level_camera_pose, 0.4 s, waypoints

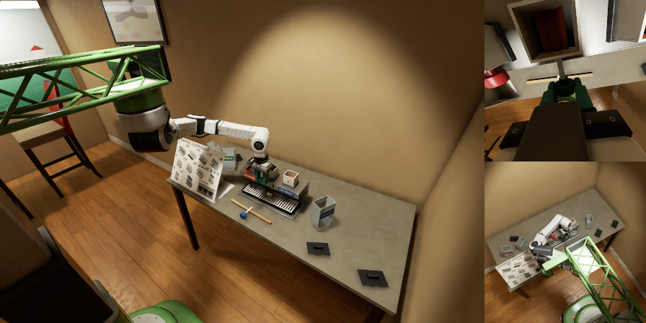R 45 700 862, 0 100 -1, 78 0 -62, 36. Base. Camera 890, -4 55 83, 100 8 0
R511675465500600499578500438036 B500500500

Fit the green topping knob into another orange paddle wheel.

R513675468500600499578500438027
